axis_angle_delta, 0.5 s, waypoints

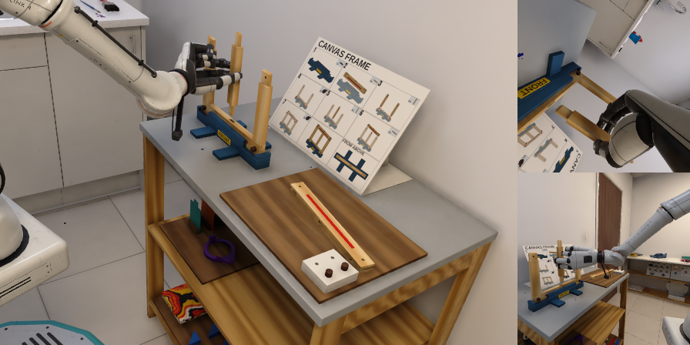R 708 -87 206, 94 -34 -3, 34 94 -1, 21, tips 22 47 175, 33 89 178, 9 90 177, -14 61 79, -31 60 72. Base. Camera -251 -862 671, 70 48 -52, 61 -79 10

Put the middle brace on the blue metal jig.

position: 0.4 0.1 -1.1; rotation: -0.22 -0.17 0.96 2.6; gripper: 0.7; thumb: 0.3 3.6 -1.5; index: -0.3 -1.9 -0.6; middle: -0.1 -1.7 -0.7; ring: 0.0 0.0 0.0; little: 0.1 0.0 0.0
base: 0.0 0.0 0.0
